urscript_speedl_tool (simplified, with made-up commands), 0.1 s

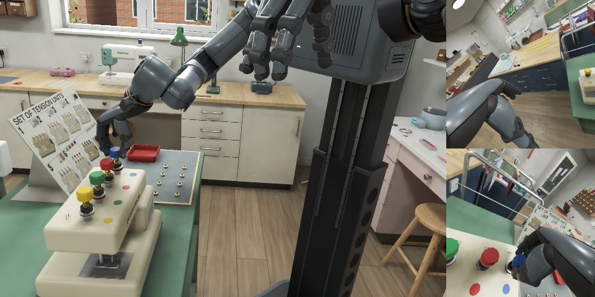R -240 349 754, 0 100 0, -91 0 42, 22, tips 17 28 123, 25 67 124, 6 66 125, -13 40 64. L 83 56 392, 0 100 0, 78 0 62, 96, tips 17 13 122, 29 -106 123, 6 -107 125, -18 -107 121. Camera 597, 2 40 92, 100 -6 0

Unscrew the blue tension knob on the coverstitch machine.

right: speedl(in_tool([-0.002, 0.004, 0.002, 0.00, -0.02, -1.90]), a=5)
right: rq_move(234)
right: set_thumb([0.006, 0.021, -0.003])
right: set_index([0.000, 0.000, 0.000])
right: set_middle([0.000, -0.016, -0.008])
right: set_ring([0.000, 0.001, -0.022])
left: speedl(in_tool([0.000, 0.000, 0.000, 0.00, 0.00, 0.00]), a=5)
left: rq_move(0)
left: set_thumb([0.000, 0.000, 0.000])
left: set_index([0.000, 0.000, 0.000])
left: set_middle([0.000, 0.000, 0.000])
left: set_ring([0.000, 0.000, 0.000])
